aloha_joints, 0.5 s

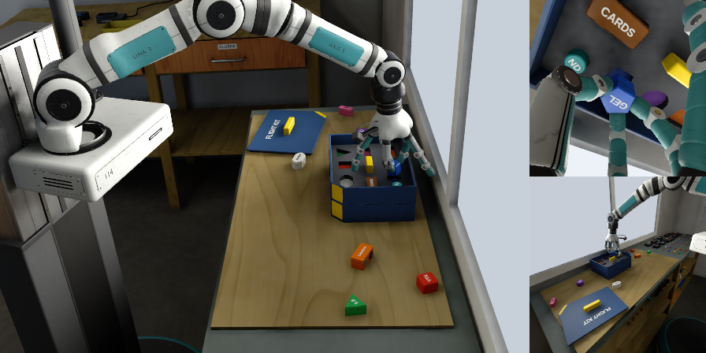R joints -34 62 61 1 52 -57, 651 411 922, 7 7 -99, -1 100 7, 24, tips 0 -21 146, 89 -29 145, 12 16 146, -12 16 146, -97 -31 142. Torso joints 761. Base. Camera 927 -915 1708, -37 78 -52, 92 38 -8
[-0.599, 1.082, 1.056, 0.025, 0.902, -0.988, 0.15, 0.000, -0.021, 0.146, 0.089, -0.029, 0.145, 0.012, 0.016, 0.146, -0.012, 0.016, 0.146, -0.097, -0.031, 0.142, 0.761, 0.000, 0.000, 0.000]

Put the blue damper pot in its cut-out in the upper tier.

[-0.600, 1.092, 1.057, 0.029, 0.885, -0.995, 0.06, 0.000, -0.008, 0.139, 0.089, -0.028, 0.145, 0.006, 0.007, 0.140, -0.004, 0.006, 0.141, -0.100, -0.032, 0.140, 0.761, 0.000, 0.000, 0.000]
